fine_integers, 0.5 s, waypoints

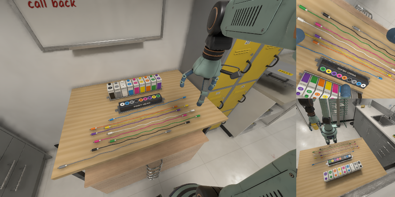R 322 -126 341, 0 0 -100, -1 100 0, 122, tips 0 -69 147, 60 34 147, -60 34 147. Base. Camera 49 184 647, 68 -23 -70, -32 -95 0
32234,-12644,34088,169,-31414,13,12180,0,-6882,14653,5976,3440,14672,-5975,3438,14672,0,0,0

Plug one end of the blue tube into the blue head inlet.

34649,-7843,30980,3547,-30849,-294,8567,0,-5572,14656,4039,2325,14662,-4038,2324,14663,-9,2,0
